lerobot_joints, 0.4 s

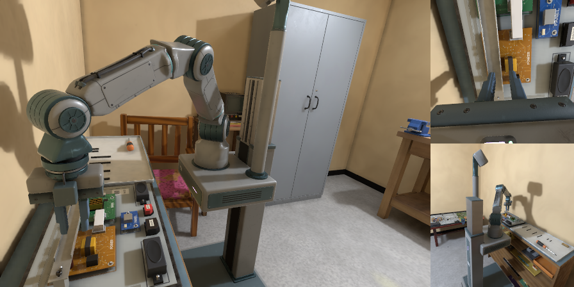R joints -54 45 -20 72 11 68 -54, 513 406 104, 0 -8 -100, -100 1 0, 24. Torso joints 485. Base. Camera 434 863 417, -39 -87 -30, -92 38 9
{"j1.pos": -54.4, "j2.pos": 44.9, "j3.pos": -19.8, "j4.pos": 72.3, "j5.pos": 11.3, "j6.pos": 68.1, "j7.pos": -54.3, "grip.pos": 22, "t1.pos": 485.4, "forward.pos": 0.0, "left.pos": 0.0, "turn_left.pos": 0.0}

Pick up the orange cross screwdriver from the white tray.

{"j1.pos": -55.2, "j2.pos": 34.9, "j3.pos": -24.8, "j4.pos": 92.9, "j5.pos": 4.6, "j6.pos": 62.0, "j7.pos": -58.2, "grip.pos": 29, "t1.pos": 485.6, "forward.pos": -0.2, "left.pos": 0.0, "turn_left.pos": 0.0}
